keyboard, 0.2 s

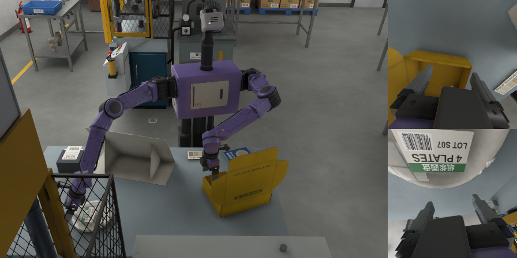R -547 1166 1034, -49 87 -10, 21 0 -98, 94. L 91 1088 1203, 0 100 1, -35 -1 94, 94. Base. Camera 2047, 1 56 83, 100 -1 0

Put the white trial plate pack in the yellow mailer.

R> d4 f21 w1
